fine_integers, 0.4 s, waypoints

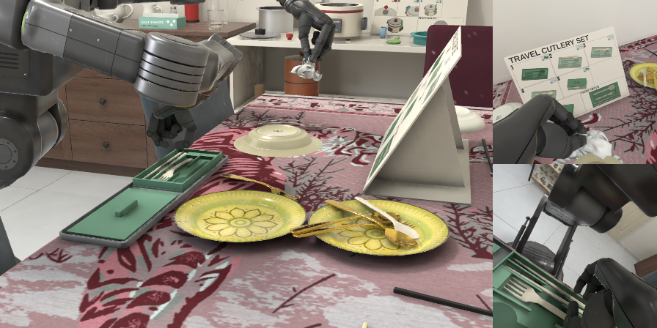R 284 -16 794, 1 3 -100, -95 32 0, 4, tips 18 33 106, 18 61 108, 6 43 74, -10 40 66, -22 39 59. L 580 153 954, -13 -41 -90, -95 30 0, 0, tips 19 -40 125, 26 -51 126, 6 -43 123, -10 -43 56, -22 -42 51. Base. Camera 479 -1302 1197, -3 95 -32, 100 3 -1
28447,-1636,79380,-18123,25353,307,422,1785,3279,10626,1837,6073,10789,638,4330,7354,-995,4008,6595,-2162,3870,5931,57997,15324,95421,16349,-22243,3723,0,1871,-3973,12527,2560,-5066,12586,606,-4335,12347,-1037,-4290,5612,-2193,-4168,5102,0,0,0

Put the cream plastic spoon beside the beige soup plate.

31350,-3644,83707,-16689,26461,676,446,1791,3201,10616,1832,6118,10778,636,4337,7372,-1000,4002,6596,-2135,3866,5930,58004,15297,95345,16353,-22251,3696,0,1579,-5180,12122,2249,-4293,12324,588,-4277,12285,-1047,-4302,5578,-2127,-4102,5125,-2,-9,1
